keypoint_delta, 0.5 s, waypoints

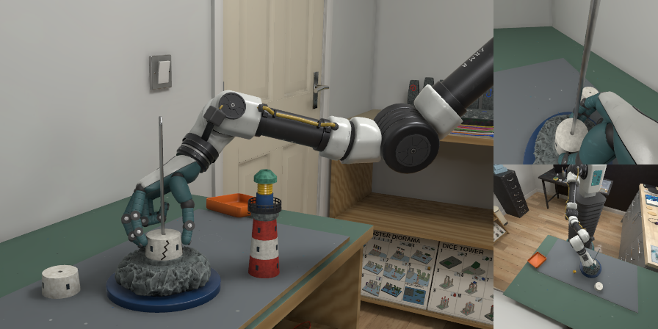R -130 327 915, 8 87 -49, -99 0 -17, 52, tips 15 9 125, 24 75 126, 6 78 125, -10 40 66, -21 39 60. Base. Camera 1268, 0 22 97, 100 -1 0

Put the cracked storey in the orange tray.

R500380500481501497518501504t502526496i499487498m499486497r500500493l501501494 B500500500
